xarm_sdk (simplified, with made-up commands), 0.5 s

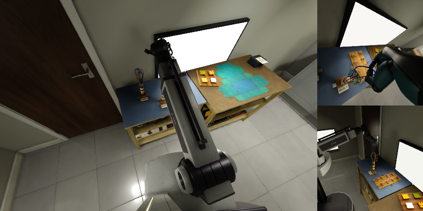R 639 71 370, -3 3 -100, 80 -60 -4, 0, tips 17 39 104, 20 53 103, 7 34 79, -8 30 72, -17 31 64. Base. Camera 24 166 892, 55 -4 -84, -8 -100 0
arm.set_servo_cartesian([638.7, 70.9, 369.9, -177.8, -0.4, 53.2])
arm.set_gripper_position(0)
arm.move_thumb(17.3, 38.7, 103.5)
arm.move_index(19.8, 52.6, 102.5)
arm.move_middle(6.6, 33.9, 78.8)
arm.move_ring(-8.1, 29.7, 71.7)
arm.move_little(-17.1, 31.4, 63.7)
base.move(0.0, 0.0, 0.0)

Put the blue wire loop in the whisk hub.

arm.set_servo_cartesian([638.6, 70.7, 318.8, -177.9, -0.4, 47.9])
arm.move_thumb(17.2, 40.1, 102.1)
arm.move_index(20.6, 49.7, 100.9)
arm.move_middle(6.5, 33.7, 78.5)
arm.move_ring(-8.4, 29.3, 70.3)
arm.move_little(-16.4, 31.6, 64.6)
base.move(0.0, 0.2, 0.0)
